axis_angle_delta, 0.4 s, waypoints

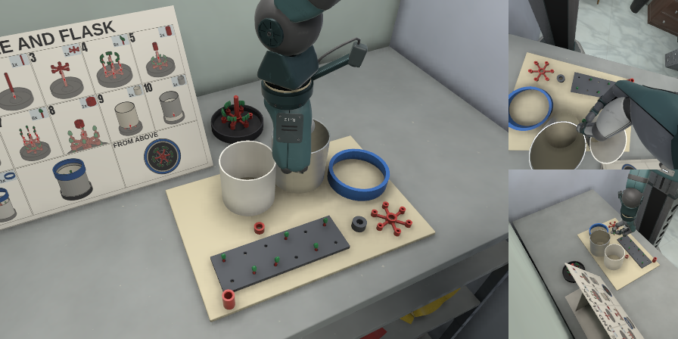R 499 161 131, 44 -39 -81, -65 49 -59, 1, tips 21 24 125, 20 40 113, 6 40 63. Base. Camera 131 447 573, 61 -34 -72, -50 -87 -1

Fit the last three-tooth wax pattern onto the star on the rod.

position: 5.5 -1.5 1.6; rotation: 0.00 -0.04 -1.00 40.8; gripper: 0.0; thumb: 0.0 0.1 0.0; index: 0.0 -0.1 0.0; middle: 0.0 0.0 0.0
base: 0.0 0.0 0.0
